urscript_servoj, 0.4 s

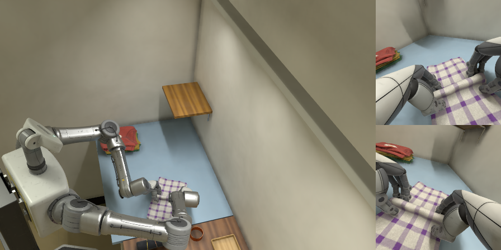R joints 69 63 -94 103 88 -21 17, 634 -208 820, -19 22 -96, 78 63 -2, 21, tips 16 33 133, 25 70 135, 7 71 135, -11 69 131. L joints 77 11 -97 101 45 -95 165, 560 -124 823, 15 -27 -95, -69 -71 9, 19, tips 16 -34 134, 25 -68 135, 7 -70 135, -11 -67 131. Torso joints 717. Base. Camera -132 -1042 2435, 50 54 -68, 77 -63 7
servoj([1.1994, 1.1042, -1.6398, 1.7931, 1.5300, -0.3686, 0.3020]) # right
rq_move(202) # right
set_thumb([0.016, 0.033, 0.133]) # right
set_index([0.025, 0.070, 0.135]) # right
set_middle([0.007, 0.071, 0.135]) # right
set_ring([-0.011, 0.069, 0.131]) # right
servoj([1.3478, 0.2004, -1.6962, 1.7652, 0.7775, -1.6591, 2.8773]) # left
rq_move(209) # left
set_thumb([0.016, -0.034, 0.134]) # left
set_index([0.025, -0.068, 0.135]) # left
set_middle([0.007, -0.070, 0.135]) # left
set_ring([-0.011, -0.067, 0.131]) # left
set_torso([0.717])
set_base([0.000, 0.000, 0.0000])

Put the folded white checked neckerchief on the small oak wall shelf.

rq_move(221) # right
set_thumb([0.016, 0.036, 0.134]) # right
set_index([0.025, 0.067, 0.135]) # right
set_middle([0.007, 0.068, 0.135]) # right
set_ring([-0.011, 0.066, 0.131]) # right
servoj([1.3470, 0.2013, -1.6963, 1.7684, 0.7768, -1.6610, 2.8788]) # left
rq_move(234) # left
set_thumb([0.017, -0.044, 0.131]) # left
set_index([0.024, -0.062, 0.134]) # left
set_middle([0.007, -0.066, 0.134]) # left
set_ring([-0.011, -0.063, 0.132]) # left
set_base([0.000, 0.000, 0.0001])
